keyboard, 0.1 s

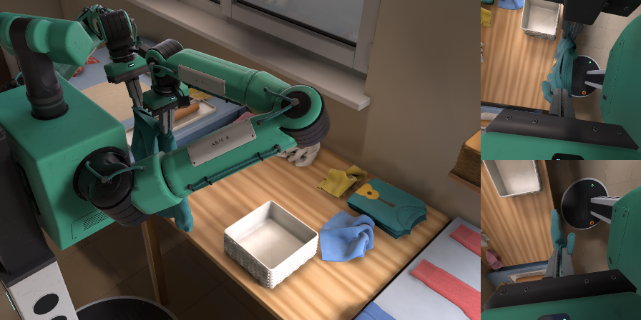R -194 694 1015, -10 99 10, -73 -1 -69, 6. L -281 675 1107, 19 96 -21, -74 0 -68, 2. Base. Camera 1114, 0 62 78, 100 0 0

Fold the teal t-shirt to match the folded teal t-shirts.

R> x1
